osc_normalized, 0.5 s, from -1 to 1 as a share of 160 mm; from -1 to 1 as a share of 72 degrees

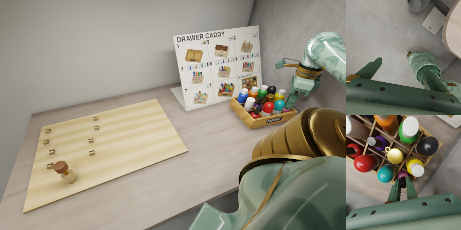R 116 -725 901, -1 0 -100, 15 -99 0, 15. L 362 317 997, 0 1 -100, -18 -98 -1, 110. Base. Head -52 42. Camera 159 -66 1284, 46 -58 -67, -78 -62 0

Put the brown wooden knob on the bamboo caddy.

[-0.007, 0.001, 0.035, 0.000, 0.000, 0.000, 0.45, 0.000, 0.000, 0.000, 0.000, 0.000, 0.000, -1.00, 0.000, 0.000, 0.000, 0.000, 0.000]
